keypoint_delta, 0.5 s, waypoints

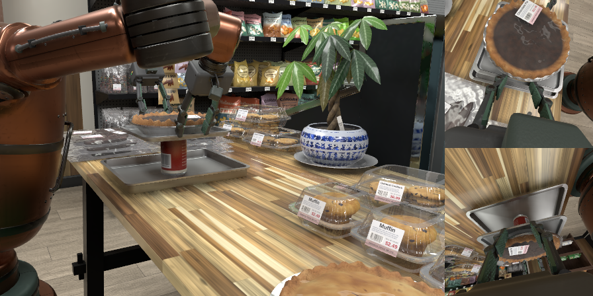R -71 168 1023, -27 84 47, -87 0 -49, 60. L -197 170 1244, 27 84 -47, -87 0 -49, 59. Camera 319, 0 21 98, 100 -1 0

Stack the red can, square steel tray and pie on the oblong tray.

R505500492497499499505500504 L496500508504499502496499498
